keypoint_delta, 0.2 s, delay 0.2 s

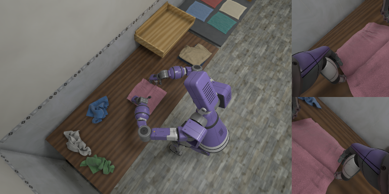R 106 1522 832, 9 99 -4, -90 10 43, 33, tips 15 23 125, 21 71 125, 4 70 125, -13 71 122. L -47 1522 620, 7 99 -7, 69 -10 -71, 33, tips 15 -23 124, 21 -70 126, 5 -71 125, -13 -71 122. Base. Camera 1583, 2 91 41, 100 -2 0

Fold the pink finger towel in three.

R458489528492504504484499509t500500500i500500500m500500500r500500500 L455490528493504507487498514t500500500i500499499m500500500r500500500 B500500500
